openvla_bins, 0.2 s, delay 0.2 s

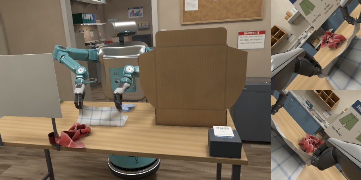R -324 98 1342, 2 100 8, -10 8 -99, 0, tips 14 40 123, 21 55 124, 4 56 124. L -92 96 1287, 2 100 8, 40 -8 91, 0, tips 15 -41 125, 23 -51 126, 4 -49 125. Base. Camera 536, -7 -96 -27

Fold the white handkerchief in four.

132 131 141 114 128 131 0 128 128 128 128 128 128 128 128 128 133 131 142 114 128 131 0 128 128 128 128 128 128 128 128 128 128 128 128
